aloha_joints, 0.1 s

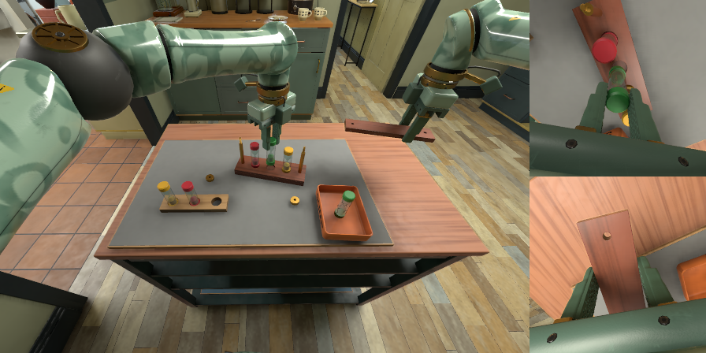R joints 123 34 -115 59 -103 104 -94, 654 -322 938, 0 0 -100, -99 15 0, 45. L joints 119 2 -110 57 143 -99 130, 620 22 910, -1 0 -100, 75 -66 -1, 25. Torso joints 203. Camera 207 6 1233, 66 5 -75, 8 -100 0
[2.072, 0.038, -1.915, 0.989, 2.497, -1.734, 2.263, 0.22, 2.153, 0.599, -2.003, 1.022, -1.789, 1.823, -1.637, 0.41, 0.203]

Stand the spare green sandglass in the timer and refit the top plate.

[2.070, 0.035, -1.914, 0.984, 2.488, -1.728, 2.260, 0.21, 2.153, 0.599, -2.003, 1.022, -1.789, 1.823, -1.637, 0.36, 0.203]
